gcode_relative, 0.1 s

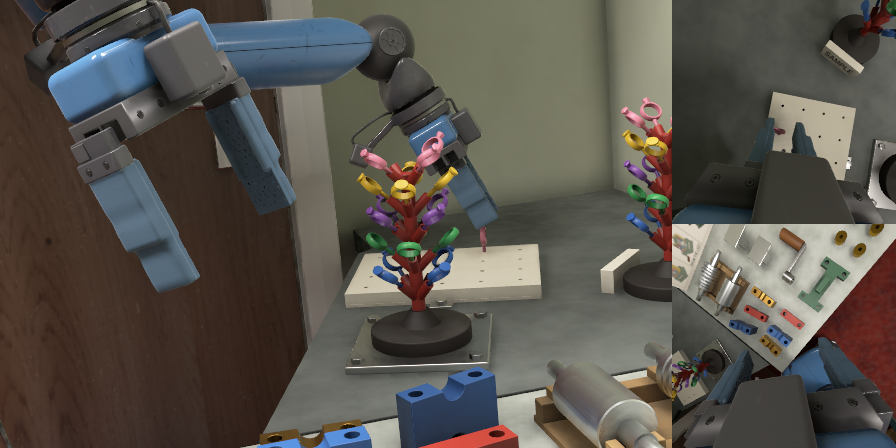R 433 -205 213, 34 1 -94, -46 -87 -18, 94. L 627 364 67, 44 -5 -89, -10 -99 0, 28. Base. Camera 548 -781 350, -8 97 -24, 99 5 -11

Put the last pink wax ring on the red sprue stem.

T2 G91 G1 X0.2 Y1.4 Z-6.4
